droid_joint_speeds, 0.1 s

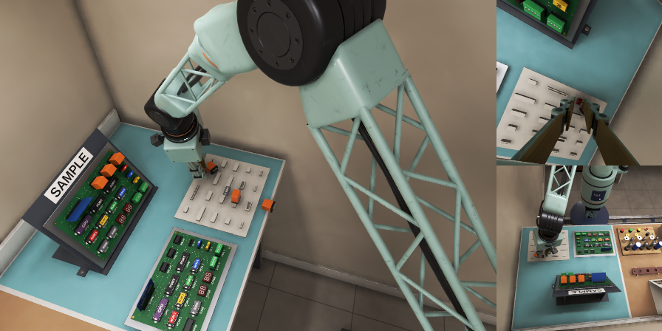R joints 27 41 98 -22 35 -27, 749 -442 60, 1 -25 -97, 31 -92 24, 25. Torso joints 28. Camera 388 162 907, 20 -60 -77, -95 -31 -1

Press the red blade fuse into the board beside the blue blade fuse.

[-0.11, -0.05, 0.22, -0.79, -0.20, 1.61, 0.86, 0.000]
